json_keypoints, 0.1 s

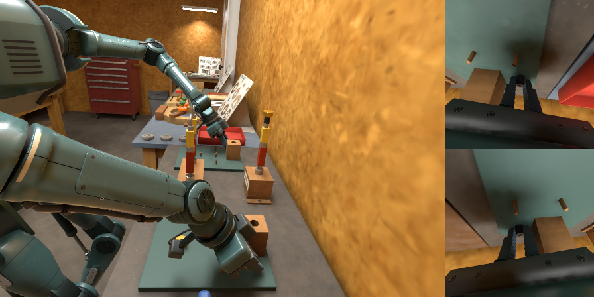R 609 -281 830, 59 16 -79, -26 97 0, 15. L 610 272 831, 58 -17 -80, 27 96 -1, 15. Base. Camera 507 -587 1203, 8 91 -40, 100 -6 7
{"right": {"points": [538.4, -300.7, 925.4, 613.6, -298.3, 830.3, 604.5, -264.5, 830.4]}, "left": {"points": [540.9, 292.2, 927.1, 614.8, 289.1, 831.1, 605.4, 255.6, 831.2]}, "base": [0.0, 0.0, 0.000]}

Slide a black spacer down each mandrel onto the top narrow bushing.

{"right": {"points": [538.9, -301.7, 933.0, 613.4, -296.7, 837.8, 605.7, -268.1, 837.9]}, "left": {"points": [540.9, 292.3, 934.5, 614.2, 286.8, 838.5, 606.1, 257.8, 838.7]}}
